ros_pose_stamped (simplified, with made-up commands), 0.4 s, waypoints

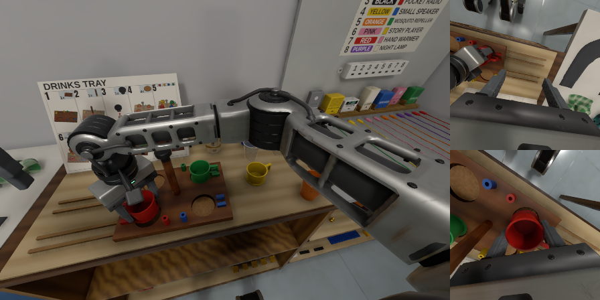R 373 137 75, 0 0 -100, -69 73 0, 65. L 345 300 242, 0 0 -100, 0 100 0, 76. Base. Head -13 41. Camera 122 -19 443, 73 -16 -66, -22 -98 0
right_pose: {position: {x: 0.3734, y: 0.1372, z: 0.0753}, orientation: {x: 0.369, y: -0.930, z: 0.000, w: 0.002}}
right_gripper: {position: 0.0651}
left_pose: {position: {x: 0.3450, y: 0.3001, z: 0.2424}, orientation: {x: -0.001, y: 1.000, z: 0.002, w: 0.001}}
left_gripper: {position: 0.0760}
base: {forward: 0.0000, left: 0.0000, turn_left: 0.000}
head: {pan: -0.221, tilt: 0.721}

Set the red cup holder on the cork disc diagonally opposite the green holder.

right_pose: {position: {x: 0.3734, y: 0.1372, z: 0.0533}, orientation: {x: 0.369, y: -0.929, z: 0.000, w: 0.002}}
right_gripper: {position: 0.0561}
left_pose: {position: {x: 0.3459, y: 0.3004, z: 0.2418}, orientation: {x: -0.001, y: 1.000, z: 0.002, w: 0.000}}
